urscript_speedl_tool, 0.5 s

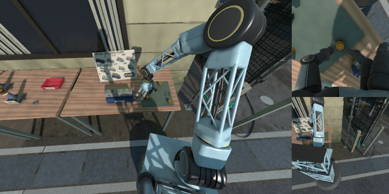R 15 728 542, 0 100 -1, -74 -1 -67, 36, tips 0 -32 175, 30 119 162, 0 27 178, -30 123 159. Base. Camera 1626, 0 82 57, 100 0 0

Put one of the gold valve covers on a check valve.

speedl(in_tool([-0.001, 0.000, 0.005, 0.00, 0.00, 0.00]), a=5)
rq_move(194)
set_thumb([0.000, 0.000, 0.000])
set_index([0.000, -0.004, 0.004])
set_middle([0.000, 0.000, 0.000])
set_ring([0.000, -0.002, 0.001])
set_base([0.000, 0.000, 0.000])
